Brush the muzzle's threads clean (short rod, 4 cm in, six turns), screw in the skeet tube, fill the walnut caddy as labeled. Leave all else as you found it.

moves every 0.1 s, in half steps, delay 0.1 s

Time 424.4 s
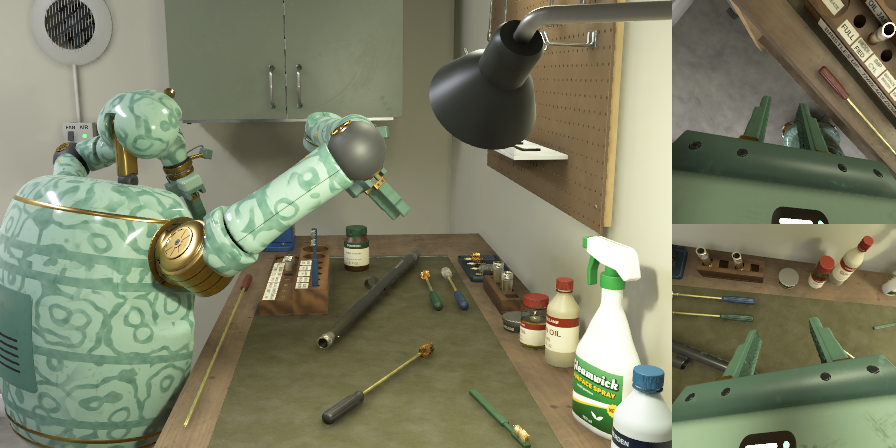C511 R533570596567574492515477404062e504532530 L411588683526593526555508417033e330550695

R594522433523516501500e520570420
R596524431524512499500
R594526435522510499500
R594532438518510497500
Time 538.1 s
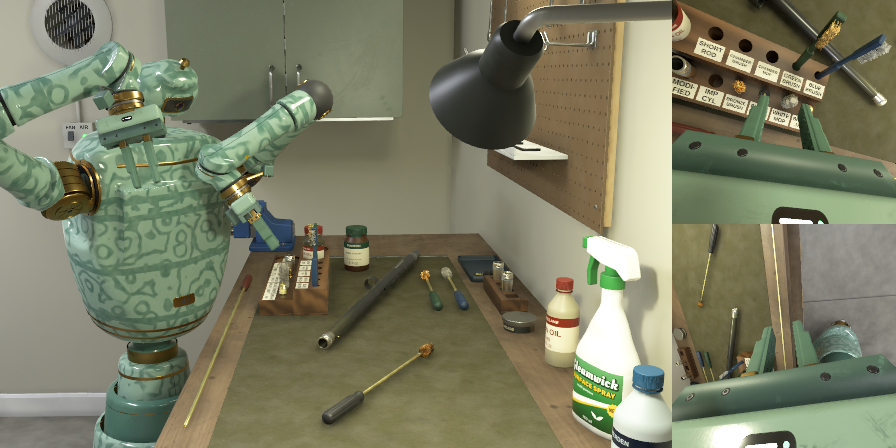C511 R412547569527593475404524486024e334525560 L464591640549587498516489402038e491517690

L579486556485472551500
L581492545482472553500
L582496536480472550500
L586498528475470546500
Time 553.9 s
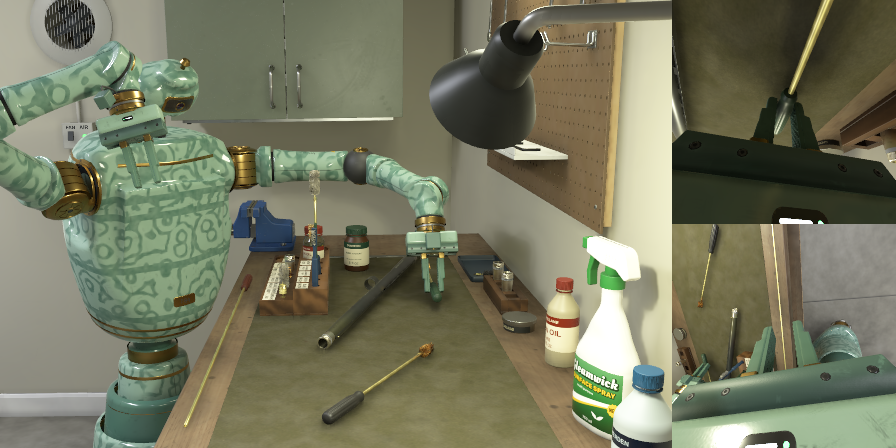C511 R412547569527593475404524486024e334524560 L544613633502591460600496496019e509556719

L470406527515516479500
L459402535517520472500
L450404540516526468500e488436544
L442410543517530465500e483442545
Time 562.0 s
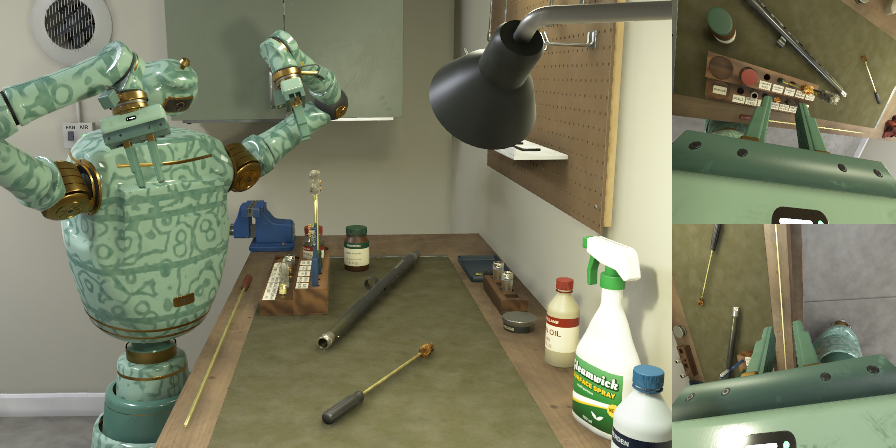C511 R415547569528593476404524482024e338524556 L475537677528593476507473404031e487519750

B501486538
L500500500 B501484544
B501481550
B501479556
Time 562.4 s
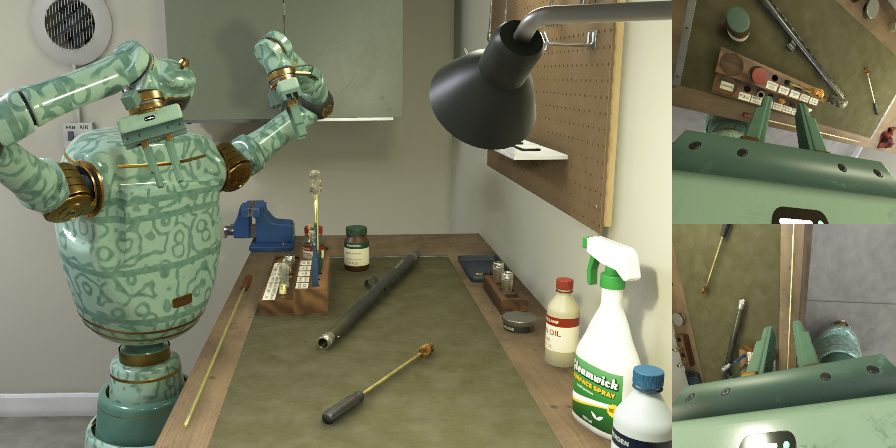C511 R425547569530593479407524471024e351524547 L472537684531593480519473406031e474519758

B501477560
B501476566
B502474570
B502473573
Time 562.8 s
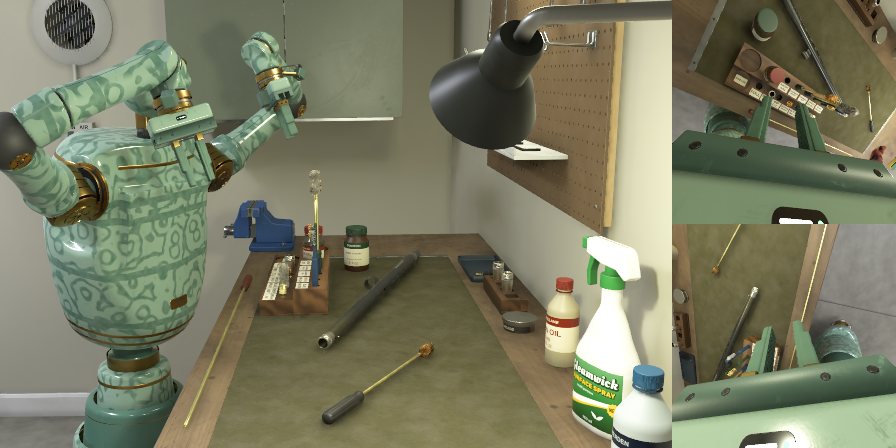C511 R441547574534593486416524452024e372524537 L463537696534593486538473412031e452519768

B502471577
B503471579
B503470582
B503469584
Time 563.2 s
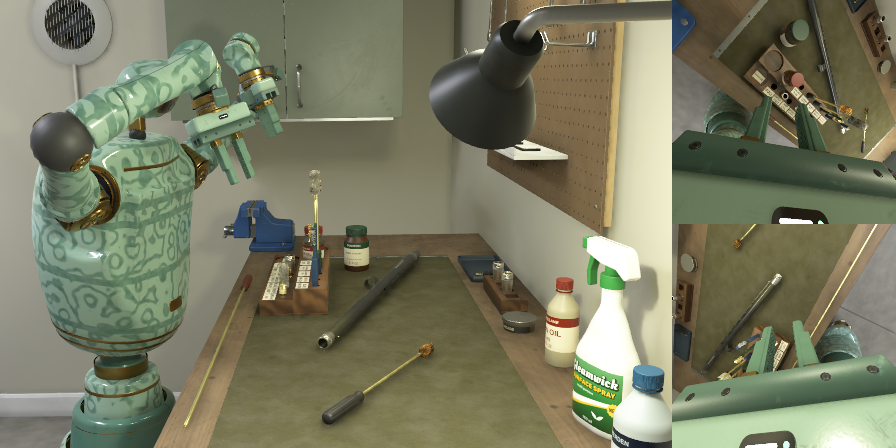C511 R457547581536593494427524436024e400524530 L452537705537593494556473422031e422519774

B502469583
B502469583
B503469584
B503469584
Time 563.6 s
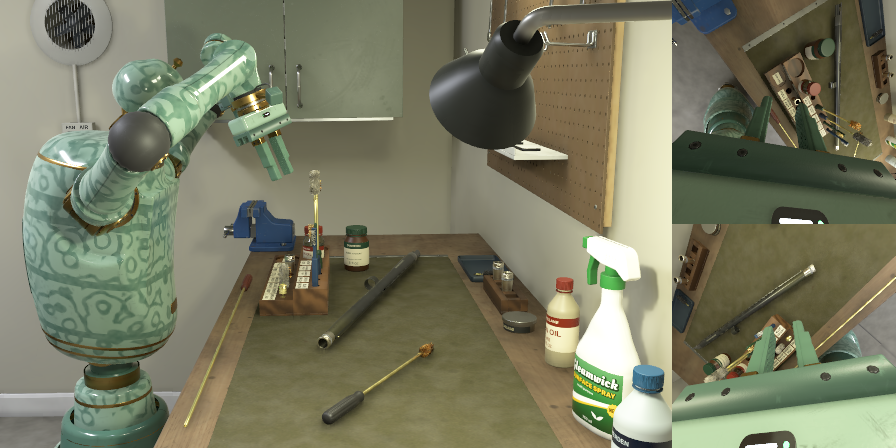C511 R473547594537593503446524419024e431524531 L437537713537593503574473438031e391519772

B503469583
B502470579
B502471577
B502473574
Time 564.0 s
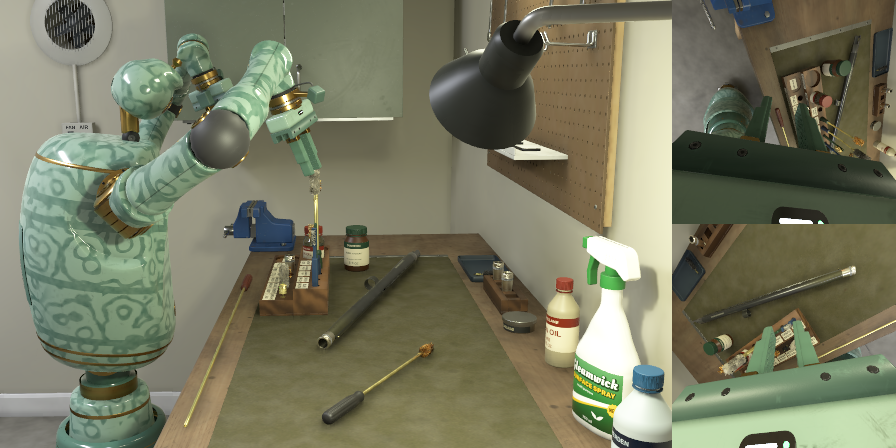C511 R485547610535593512467524409024e459524538 L421537717535593512587473458031e362519762

B502474571
B502475566
B502477561
B501479557
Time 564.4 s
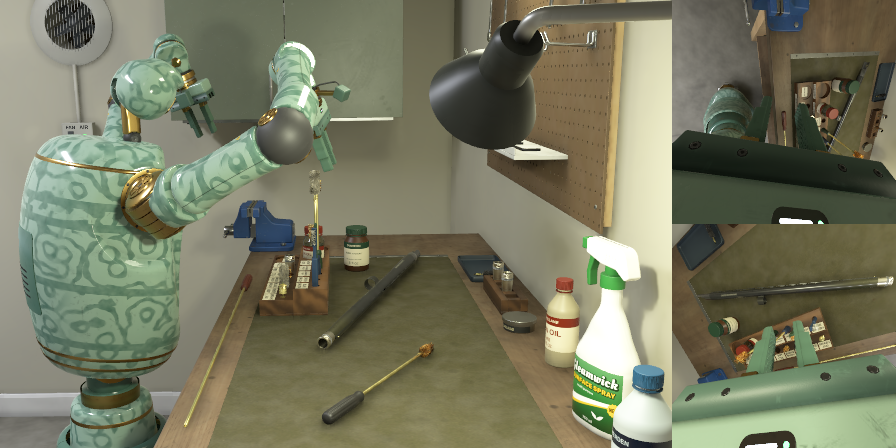C511 R492547626532593519487524404024e481524550 L407537717532593519594473477031e341519750

B501482551
B501483545
B501485539
B500488532
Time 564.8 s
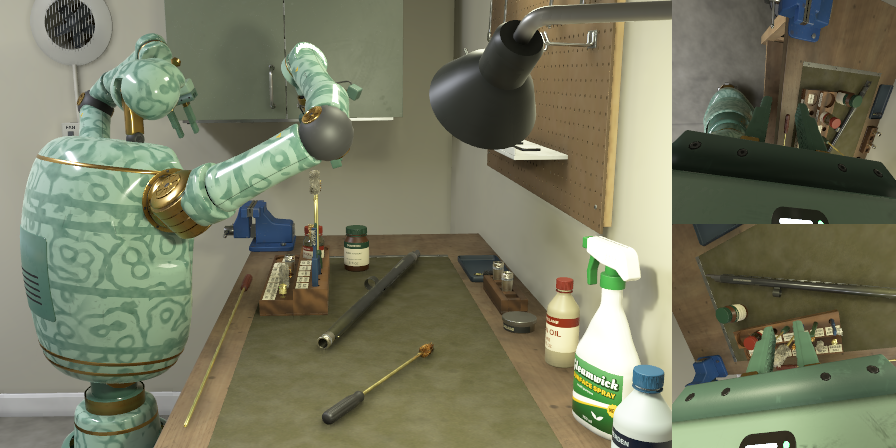C511 R495547638529593523502524403024e495524560 L397537715528593524596473491031e328519739

B500491526
B500493518
B500496511
B500498505
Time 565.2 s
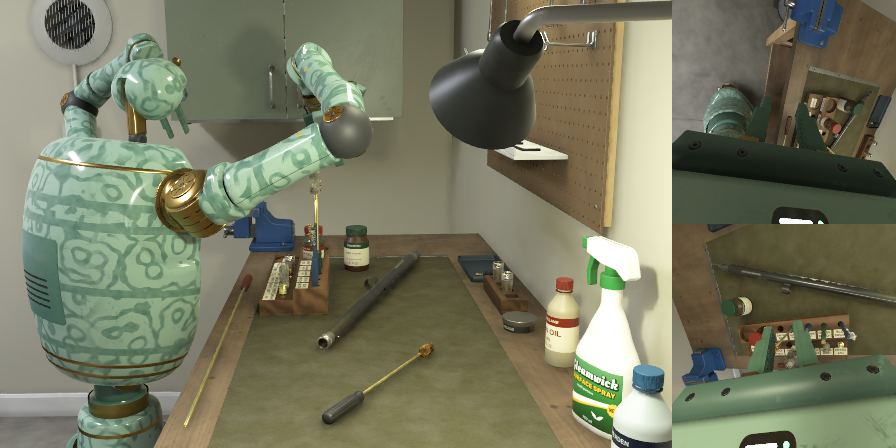C511 R495547644527593525509524403024e500524565 L393537714527593526596473498031e323519733

hold
hold
hold
L523494501495484504540
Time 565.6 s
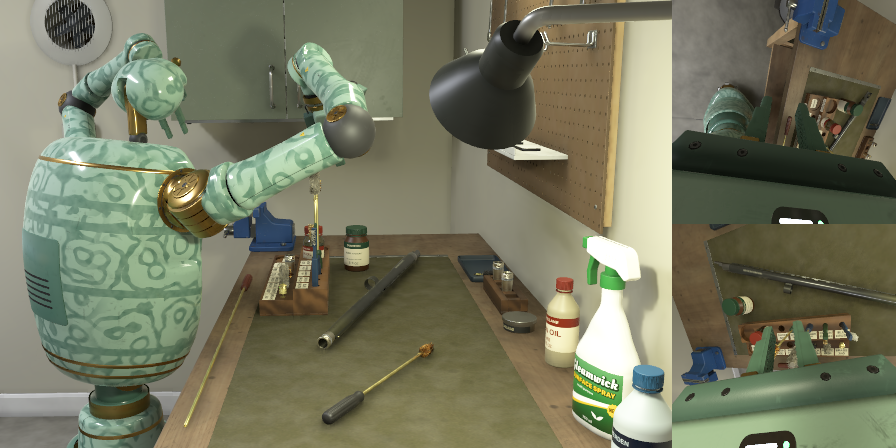C511 R495547644527593525509524403024e500524565 L393537714526593526596473499031e322519733

L547490503492466506540
L570500503490452510533
L580512503486444511500
L577520503483440510500
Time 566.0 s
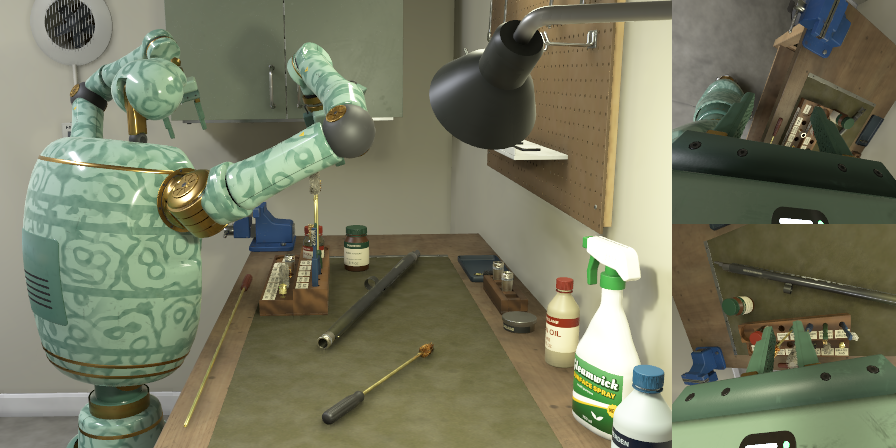C511 R495547644527593525509524403024e500524565 L404537714514596525594479527072e339511732

L570522503483438510500
L563522501484440509500
L560522498484440509500
L556522498484442509500
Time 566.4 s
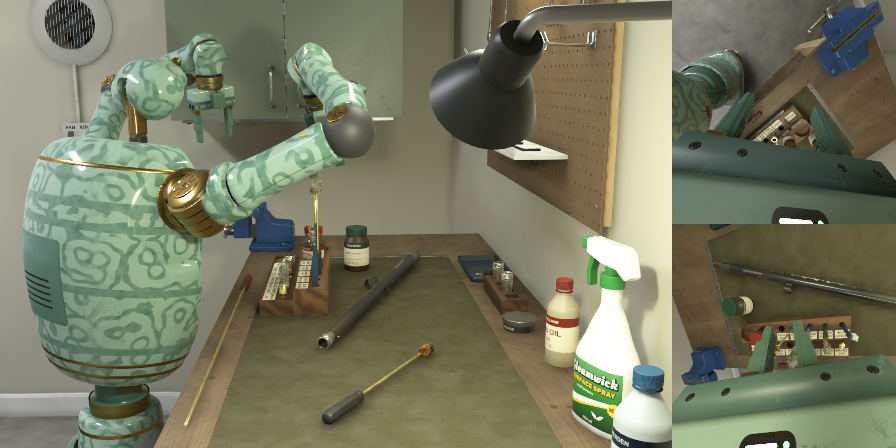C511 R495547644527593525509524403024e500524565 L419542715496599515573493568072e358510731

L552520499484440509500
L549520499484440509500
L548520497483440508500
L548520497485440506500
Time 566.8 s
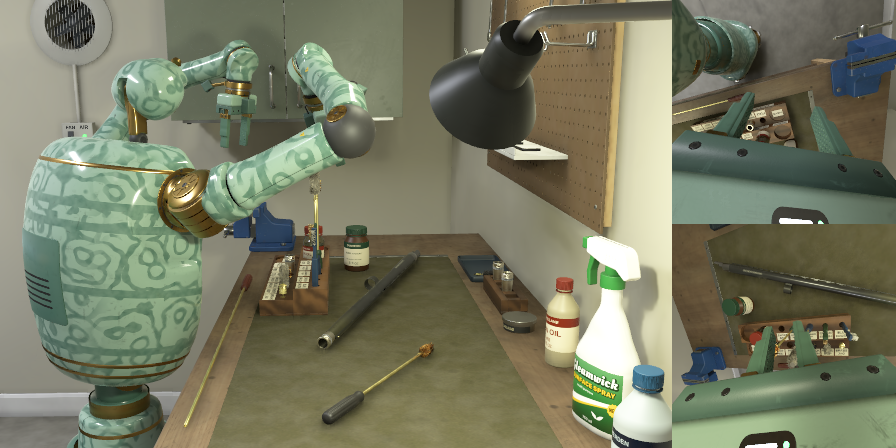C511 R495547644527593525509524403024e500524565 L430546715485599498536507593072e371514730

L545518497486440508500
L545518497487438510500
L545518497487440510500
L545520497486440511500
